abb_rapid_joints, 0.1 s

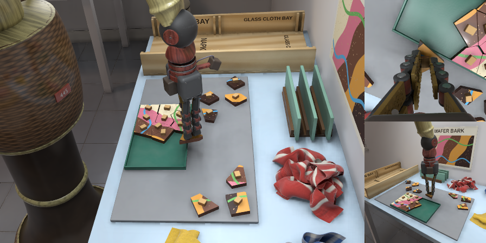R joints -4 32 38 88 0 21 131, 571 40 83, 1 0 -100, -80 60 -1, 13. Torso joints 372. Camera 970 -654 768, -40 66 -64, 89 45 -9
MoveAbsJ [-4.1,31.7,38.1,88.4,0.1,20.9,130.6], vmax, fine, tool0;
g_MoveTo 12.6;
Set_torso [372.4];

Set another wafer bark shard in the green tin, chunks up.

MoveAbsJ [-3.0,26.2,41.9,96.0,0.9,15.5,122.7], vmax, fine, tool0;
g_MoveTo 10.7;
